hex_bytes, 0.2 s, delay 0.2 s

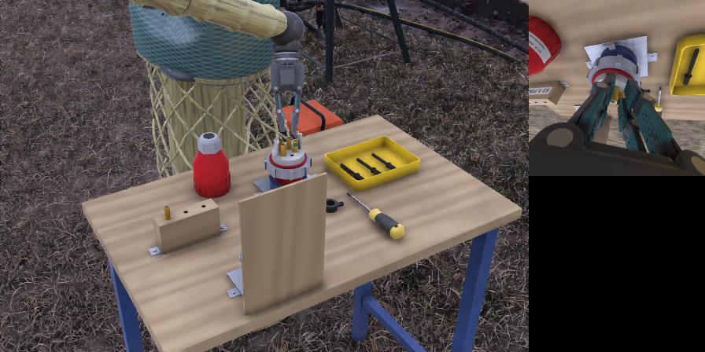R 42 765 1409, 0 87 -49, 100 0 0, 16. Base. Camera 913, -1 54 84, 100 2 0

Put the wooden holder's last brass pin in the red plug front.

7147578068CF856969CD8800800800
